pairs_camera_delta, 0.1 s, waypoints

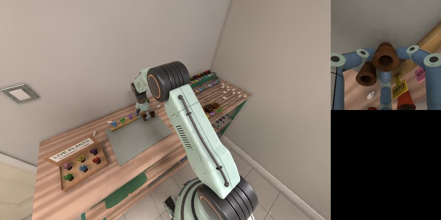R -153 44 819, 0 69 72, -70 -51 49, 37, tips 0 -27 146, 23 14 146, -23 13 146. Base. Head -33 46. Camera 1534, 0 -69 -72

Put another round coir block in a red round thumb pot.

position x=+21 y=-35 z=-34 rotation rx=+0.0 ry=+0.3 rz=+0.2 grip=-14 thumb thumb_x=+0 thumb_y=+4 thumb_z=-1 index index_x=-6 index_y=-4 index_z=-2 middle middle_x=+5 middle_y=-2 middle_z=-1 | base forward=+0 left=+0 turn_left=+0.0 | head pan=+0.8 tilt=+0.0
